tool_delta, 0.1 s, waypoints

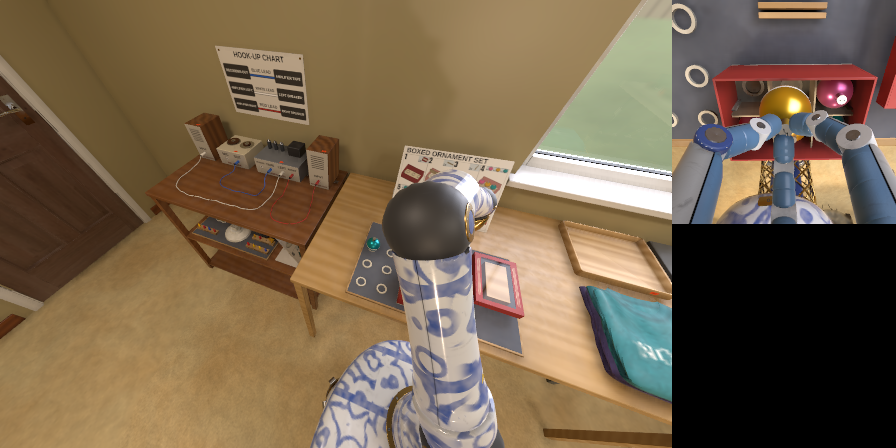R 318 597 366, 1 100 1, 63 0 -78, 7, tips 0 -11 146, 12 7 147, -9 5 146. Base. Camera 761, 0 75 66, 100 0 0

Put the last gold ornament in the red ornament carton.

R499515500498499500493t500511495i486491492m512493493 B500500500
